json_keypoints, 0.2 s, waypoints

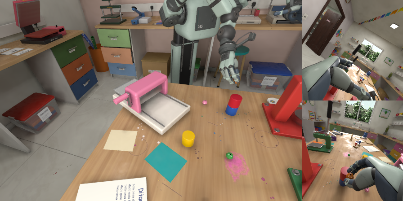R 578 -140 912, 52 27 -81, 50 -87 4, 16, tips 12 24 104, 20 51 105, 5 55 105, -8 34 54. L 510 96 1107, 7 -100 -2, -99 -7 -11, 81, tips 13 10 103, 18 -89 104, 3 -89 105, -11 -90 102. Camera 961 -601 1246, -75 20 -64, 31 95 -7
{"right": {"points": [515.7, -171.6, 1009.5, 569.4, -124.0, 911.6, 587.4, -155.5, 912.9], "thumb": [12.3, 24.2, 104.1], "index": [20.0, 51.0, 104.8], "middle": [4.9, 55.1, 105.1], "ring": [-8.4, 33.8, 54.2]}, "left": {"points": [502.1, 216.0, 1109.3, 460.6, 92.9, 1101.8, 560.4, 99.7, 1113.2], "thumb": [12.6, 10.3, 103.3], "index": [17.8, -89.0, 104.3], "middle": [3.3, -89.5, 105.3], "ring": [-10.6, -90.1, 102.1]}}

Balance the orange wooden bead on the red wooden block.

{"right": {"points": [532.6, -187.2, 1019.0, 593.1, -148.2, 921.5, 606.2, -179.2, 923.1], "thumb": [12.0, 26.2, 103.6], "index": [19.9, 51.2, 105.5], "middle": [5.2, 54.1, 105.3], "ring": [-8.4, 33.8, 54.1]}, "left": {"points": [502.0, 216.2, 1109.4, 460.5, 93.1, 1101.8, 560.2, 99.9, 1113.3]}}
